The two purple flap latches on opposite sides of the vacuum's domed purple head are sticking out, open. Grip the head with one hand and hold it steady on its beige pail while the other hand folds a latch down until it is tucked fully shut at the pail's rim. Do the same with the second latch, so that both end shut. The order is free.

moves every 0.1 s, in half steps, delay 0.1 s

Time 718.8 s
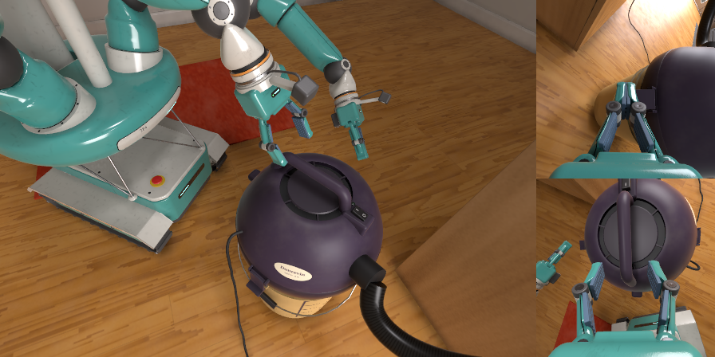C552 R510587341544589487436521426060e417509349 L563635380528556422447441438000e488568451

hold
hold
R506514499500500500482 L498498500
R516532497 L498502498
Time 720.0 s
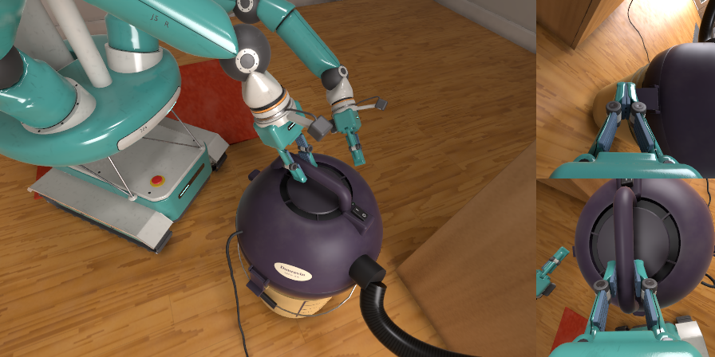C552 R517601339544589487437521426021e426518348 L561638378528556422447441439000e488570449

L494506495
L494506495
L493512493
L491518489
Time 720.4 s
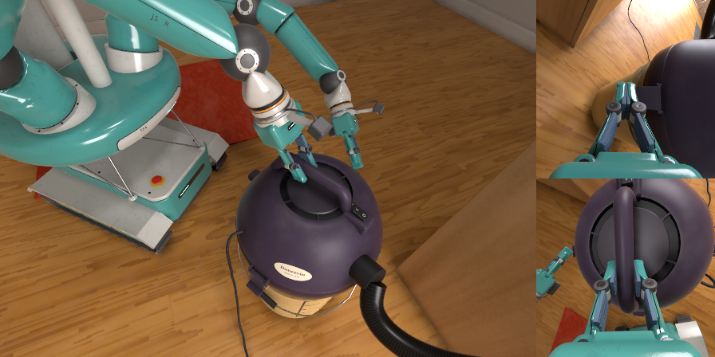C552 R517601339544589487437521426021e426518348 L560641377528556422447441439000e487571449

L485526485
L482526480
L484520482
L482516482
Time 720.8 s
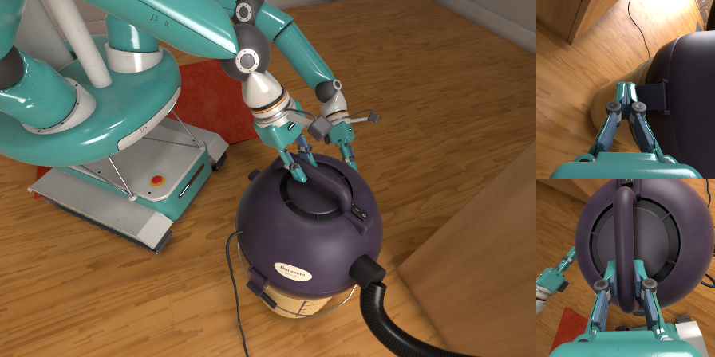C552 R517601339544589487437521426021e426518348 L557646373528556422447441439000e487574447

L485512485
L489508487
L487512487
L487512487
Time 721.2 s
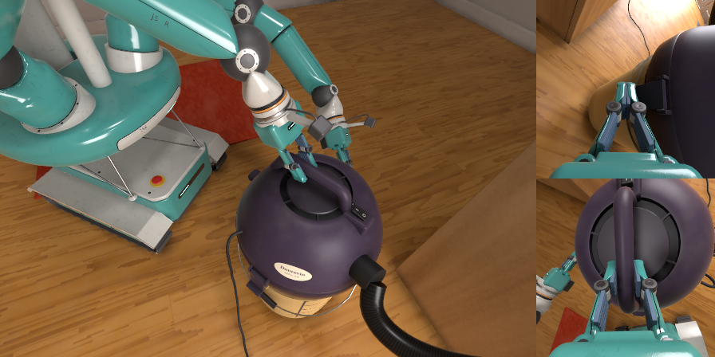C552 R517601339544589487437521425021e426518348 L556647372529556422448441438000e486575446

L487512487
hold
L489512489
hold
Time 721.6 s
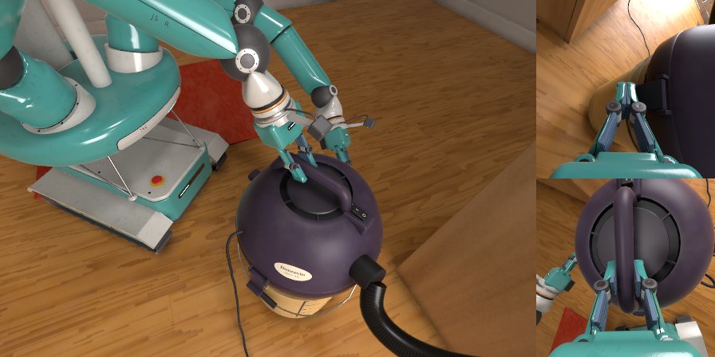C552 R517601339544589487437521425021e426518348 L556648371529556422447441438000e486575445

R498496500500500500525 L489510489
L493504493
L496494500
L501480508
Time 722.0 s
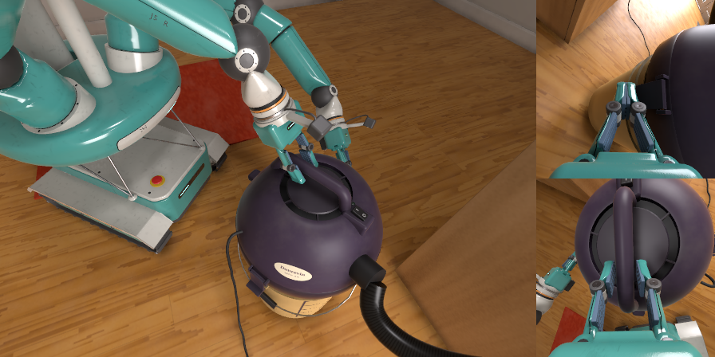C552 R517601339544589487437521425035e426518348 L556648371529556422448441438000e486575445

R500494502 L506466519500502502540
R496482502 L512458527500500500540
R490468501500500500540 L507460529500500500540
R482450500500500500540 L505460531500500500540
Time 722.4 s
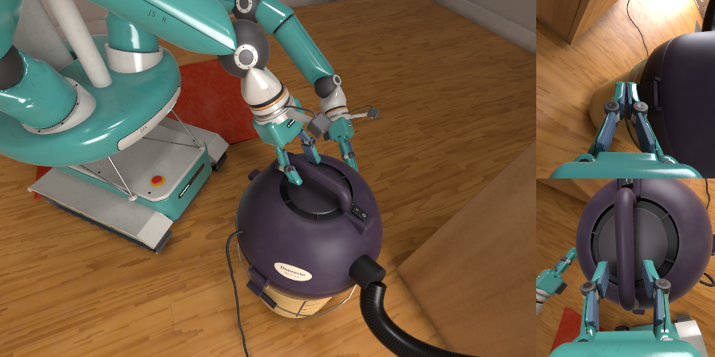C552 R516599339544589487437521425046e425518348 L557641375528556422447441439006e487570448

R478436502500500500540 L503464532500500500540
R474426504500500500540 L499464532500500500540
R470424503500500500540 L495466532500500500540
R471428505500500500530 L493470532500500500540
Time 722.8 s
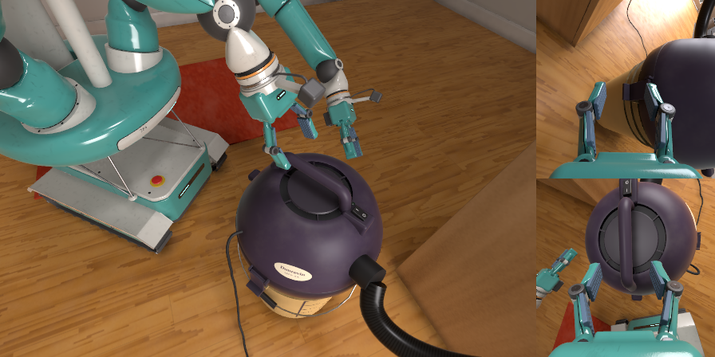C552 R511585340545589487437521425073e418510349 L557634382528556422448441439060e488561453

R473436506 L494474528500500500529
R480452504 L494480522
R486466503 L493484515
R492482503
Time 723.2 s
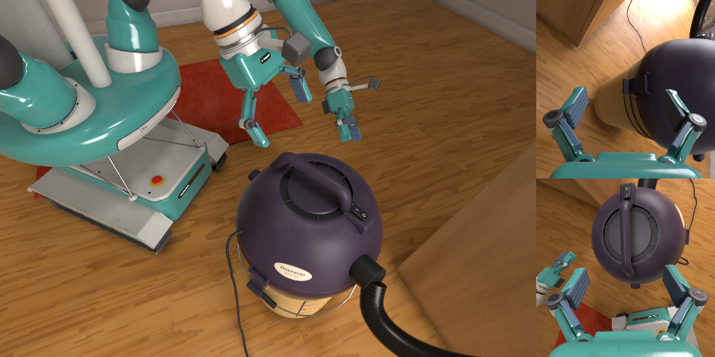C552 R506574340545588487437521425096e411504350 L556630387528556422448441439096e488554458

hold
L500498500
hold
R500496500
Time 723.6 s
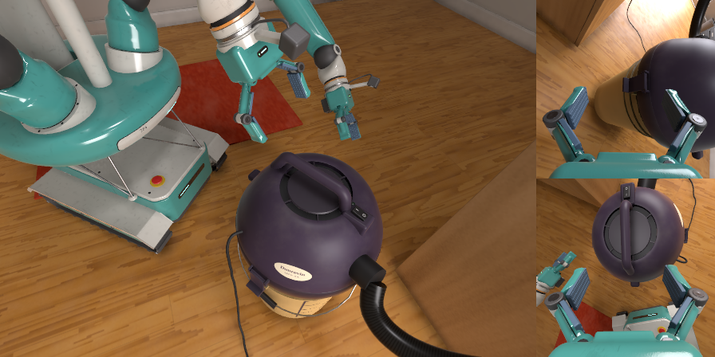C552 R505572341545589487437521425096e410503350 L556629388528556422448441439096e487553459

hold
hold
hold
hold
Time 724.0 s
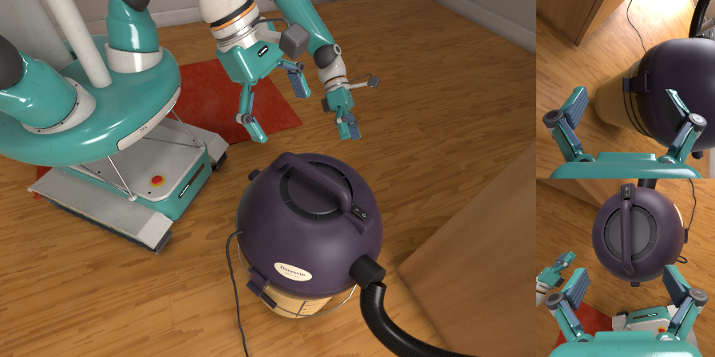C552 R506572341545589487437521425096e410503350 L556629388528556422448441439096e487553459

hold
hold
hold
hold
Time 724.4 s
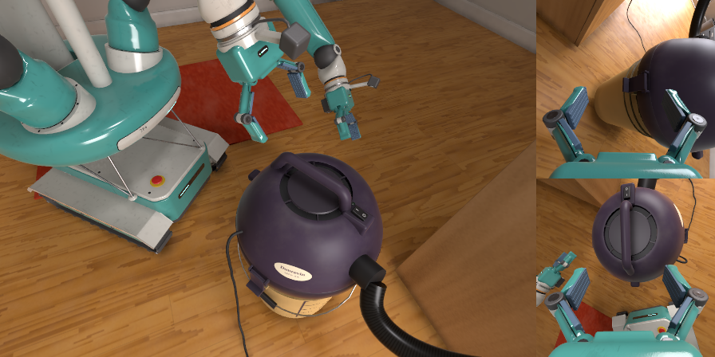C552 R506572341545589487437521425096e410503350 L556629388528556422448441439096e487553459

hold
hold
hold
hold
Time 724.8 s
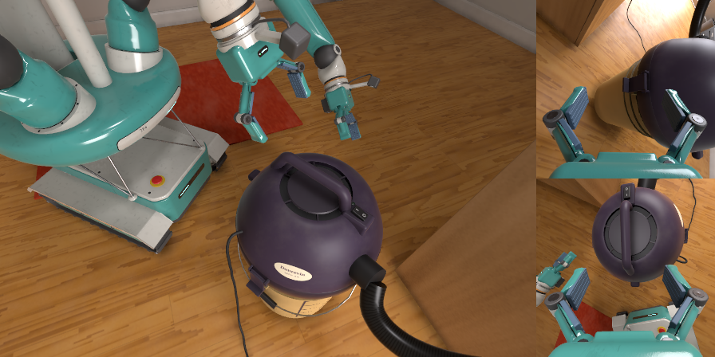C552 R506572341545589487437521425096e410503350 L556629388528556422448441439096e488553459

done
